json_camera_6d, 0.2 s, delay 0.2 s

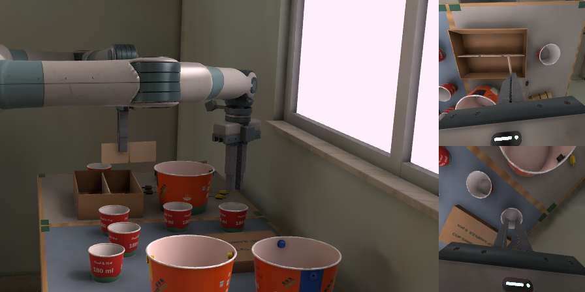R 38 100 1678, -5 98 20, 70 -11 71, 18. L -278 3 1907, -4 98 21, -39 -21 90, 2. Base. Camera 557, 5 -98 -21
{"right": {"position": [0.038, 0.100, 1.678], "rotation": [-0.713, -0.176, 0.678, 0.699, -0.114, 0.706], "gripper": 0.018}, "left": {"position": [-0.278, 0.003, 1.907], "rotation": [-0.922, 0.048, -0.384, -0.385, -0.213, 0.898], "gripper": 0.002}, "base": [0.000, 0.000, 0.000]}

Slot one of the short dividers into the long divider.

{"right": {"position": [0.038, 0.101, 1.677], "rotation": [-0.713, -0.176, 0.678, 0.699, -0.114, 0.706], "gripper": 0.018}, "left": {"position": [-0.311, 0.038, 1.794], "rotation": [-0.961, 0.012, -0.277, -0.274, -0.209, 0.939], "gripper": 0.004}, "base": [0.000, 0.000, 0.000]}
